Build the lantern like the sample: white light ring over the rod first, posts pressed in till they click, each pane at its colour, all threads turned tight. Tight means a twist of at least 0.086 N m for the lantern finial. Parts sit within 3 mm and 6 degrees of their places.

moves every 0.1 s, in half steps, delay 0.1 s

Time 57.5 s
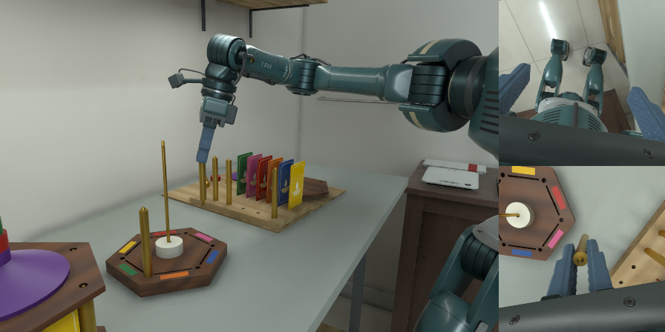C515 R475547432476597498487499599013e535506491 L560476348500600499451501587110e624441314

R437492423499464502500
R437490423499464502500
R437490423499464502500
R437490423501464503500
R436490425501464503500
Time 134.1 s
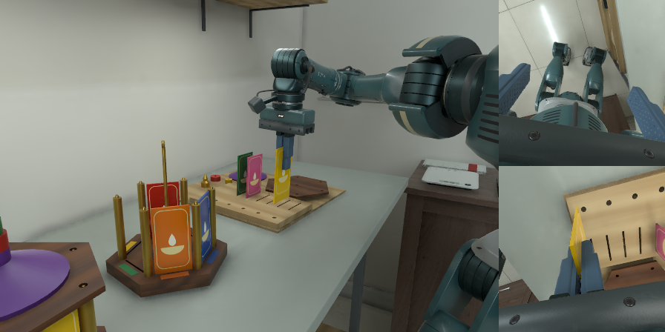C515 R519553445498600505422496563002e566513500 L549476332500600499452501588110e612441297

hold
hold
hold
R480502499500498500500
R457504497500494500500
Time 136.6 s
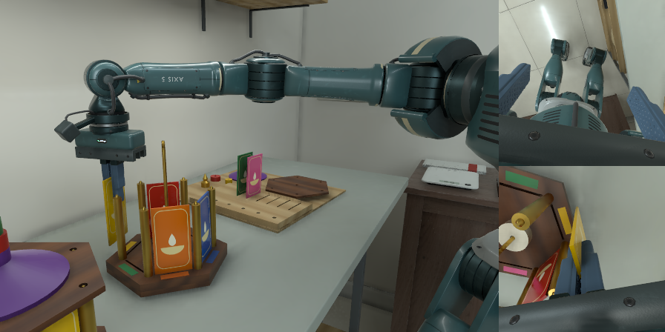C515 R440561407501600501403501523002e508506439 L549477332500600499452501588110e612441298

R522500491
hold
hold
hold
R509504500501498498500
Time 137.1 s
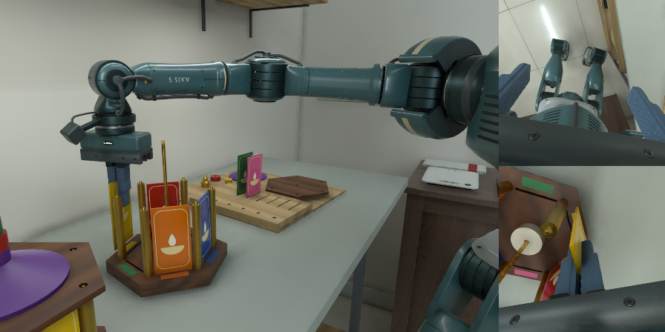C515 R443561405501600501403501522002e508506442 L549477332500600499452501588110e612441298

R519508498504498497500
R519508498504500497500
R517506497
R510506498
R504506500
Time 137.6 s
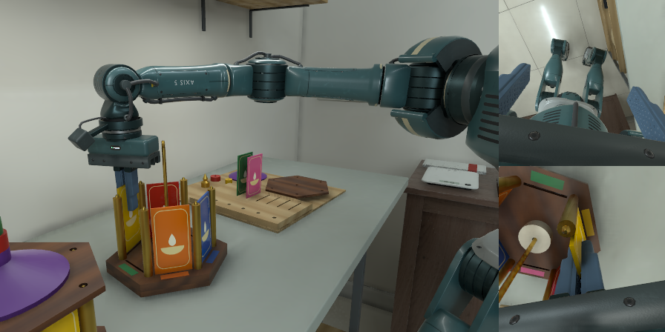C515 R447563404502600503402502522002e509506444 L549477332500600499452501588110e612441298

R503504499
R505502498
R505500498
R507500499
R503500499
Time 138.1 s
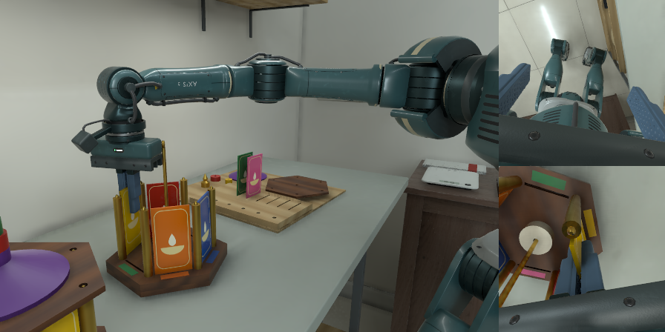C515 R448563404501600503402501522002e509507446 L549477332500600499452501588110e612441298

R500500500
R499500497496500498500
R499502497496500500500
R500504500496500500500
R502508501
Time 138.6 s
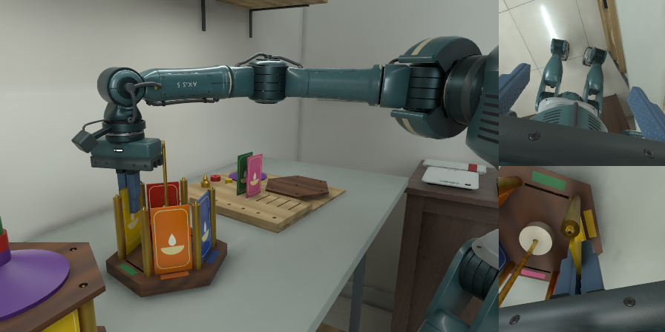C515 R448564404502600501402501522002e509507446 L549476332500600499452501588110e612441298

R502512501
R504512500499500502500
R504510500
R504506500500500500500
R503504499
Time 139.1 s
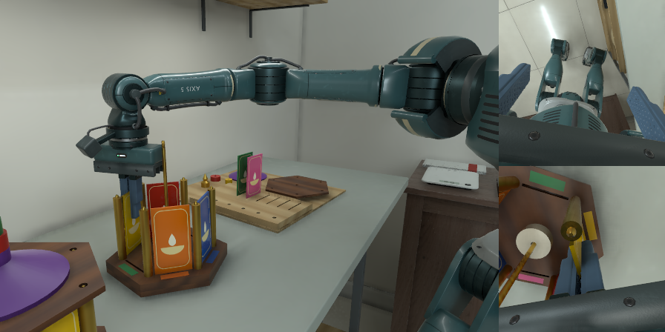C515 R448566404499600501402499522002e510508448 L549477332500600499452501588110e612441298

hold
hold
R502504501498500499516
hold
R502502501
hold
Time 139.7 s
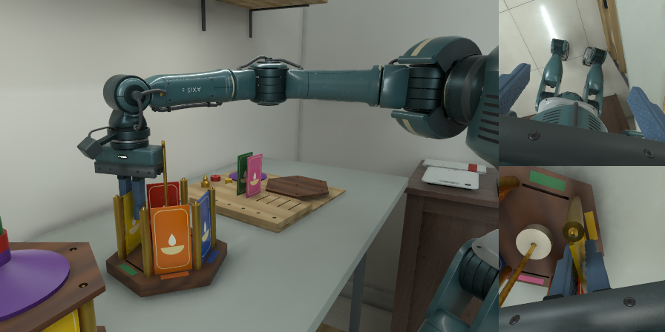C515 R448567404499600501402499522014e510508448 L549477332500600499452501588110e612441298

R500488500
R498466499
R498440499
R500418500
R512424517502502501500
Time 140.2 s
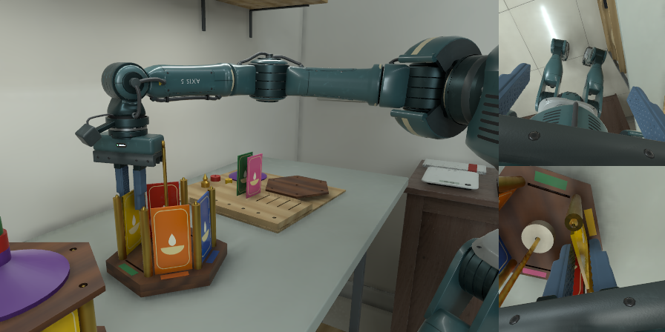C515 R448562404500600500402500522018e510506448 L549477332500600499452501588110e612441298

R535452548501508498500
R552482572501512498497
R560498582501514498500
R564504584499514497500
R564506584499514497500
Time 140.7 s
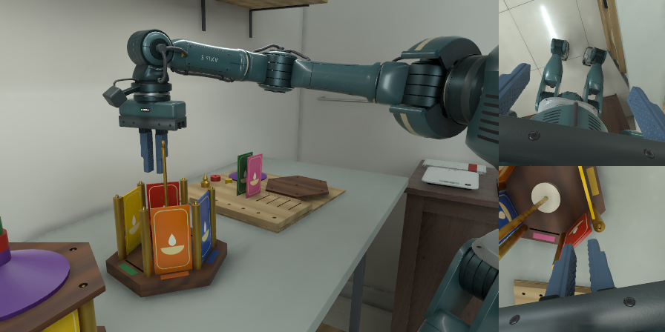C515 R458548418499600501404499529015e517503464 L549477332500600499452501588110e612441298

R564506584499514497500
R562506583499514497500
R562506583501514498500
R562506583501514498500
R562504583501514498500
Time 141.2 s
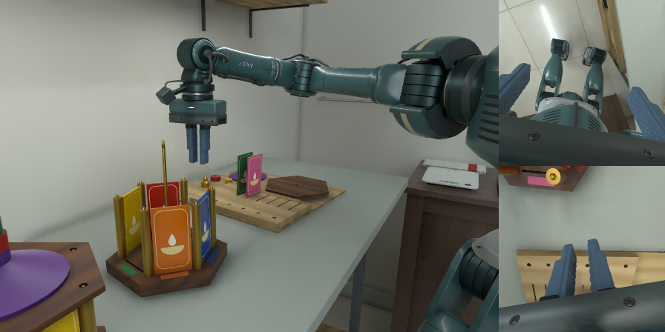C515 R475549441500600501409500542015e535507485 L549477332500600499452501588110e612441298

R562504583499514497500
R560506582499514497500
R560506582501514498500e584524533
R560504582500512500500e580528527
R558504579500512500500
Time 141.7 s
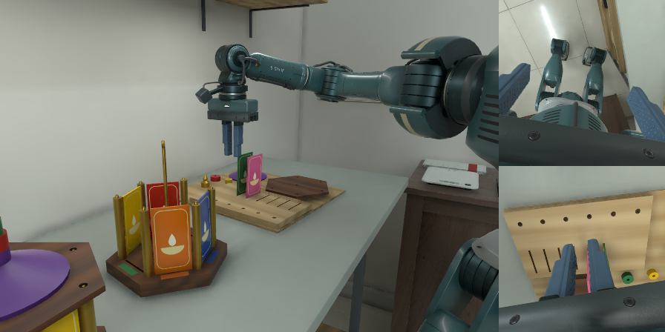C515 R492550464501600501416501554015e557511497 L549477332500600499452501588110e612441298

R548504567501512498500e564502515
R536504550501508498500e548488510
R521502530501504498500e531488506
R508500511500502500500
hold
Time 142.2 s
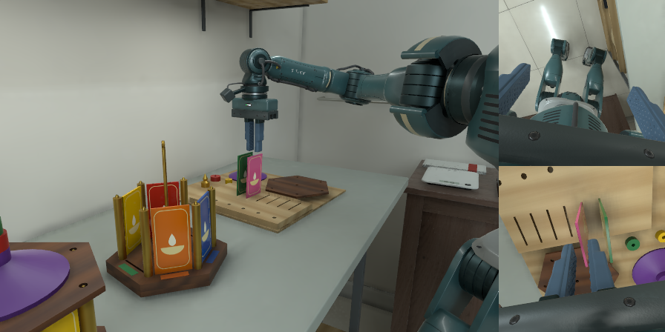C515 R504551480502600500420501561015e574513501 L549477332500600499452501588110e612441298

R500500500
hold
R500508500502502501500
R501520498506502505500
R501538498505502507500
R502556501
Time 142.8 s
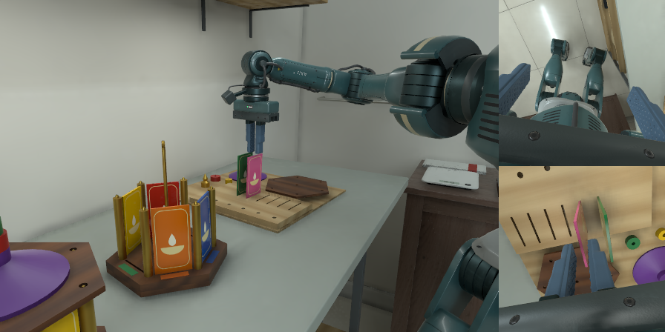C515 R504552480501600501421500562015e575512502 L549477332500600499452501588110e612441298

R499560502
R499550502
R500532500
R500514500
hold
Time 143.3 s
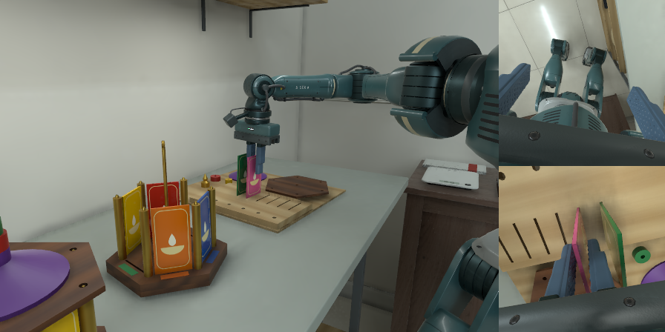C515 R504566481498600504422496562015e577512502 L549477332500600499452501588110e612441298

hold
R500498500500500500485
hold
R500500500
hold
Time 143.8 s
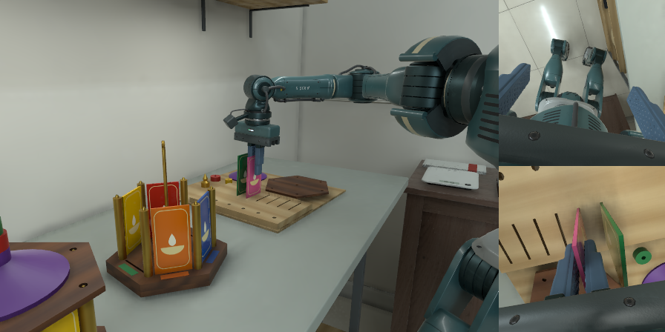C515 R504567481498600504422496562004e577512502 L549477332500600499452501588110e612441298

hold
hold
R501482498e498510499
R502462496
R499450493501492498500
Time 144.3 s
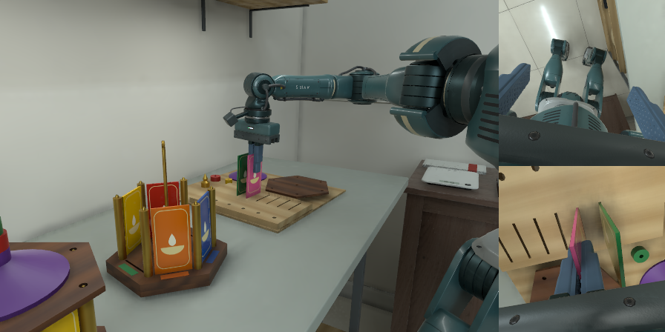C515 R504564481498600504422496562002e577513502 L549477332500600499452501588110e612441298

R495452487501484498500
R488470470500476500500
R482492454500468500500
R478502443501464498500
R478504443499464497500
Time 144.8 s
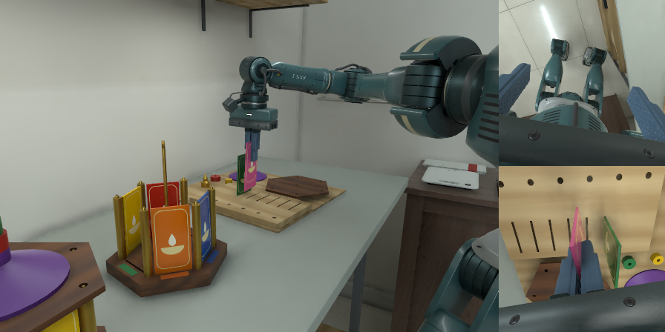C515 R501556472498600504410497544002e572512501 L549477332500600499452501588110e612441298

R480504444498464499500
R479504446500464500500
R478504445500464500500
R478502445498464499500
R480502444498464499500
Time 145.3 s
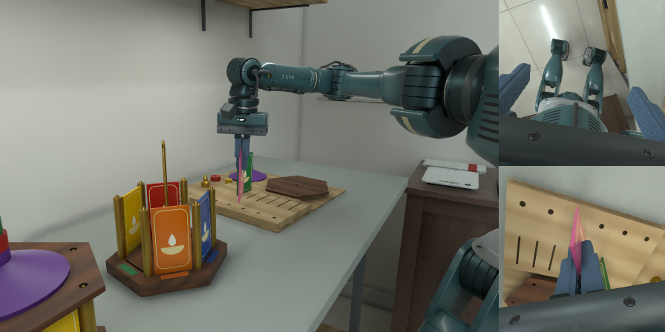C515 R495557457499600502401498511002e559510498 L549477332500600499452501588110e612441298

R480502444500464500500
R478504445500464500500
R478504445500464500500
R479504446501464498500
R479502446501464498500
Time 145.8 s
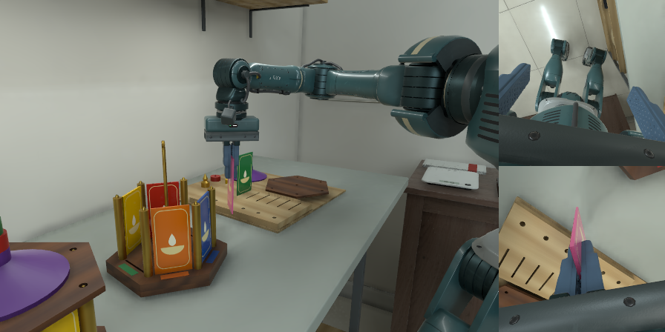C515 R490558443499600502402499480002e547509493 L549477332500600499452501588110e612441298

R479502446498464499500
R478502445498464499500
R478504445500464500500
R479504446500464500500
R478502448500466500500e460490463 Le502500501
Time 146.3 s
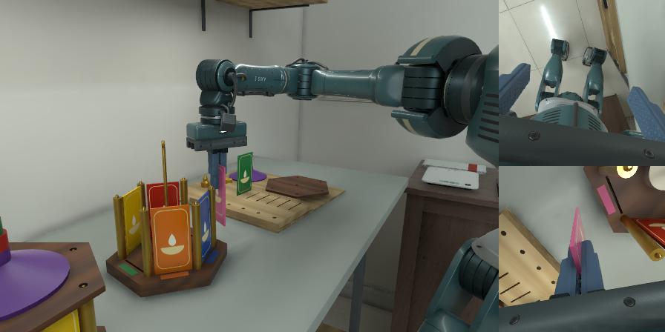C515 R483559426500600501416501445002e534508484 L549477332500600499452501588110e612441298

R481502451500468500500
R485500462500476500500
R491502473500484500500
R494500488498492499500
R499500497
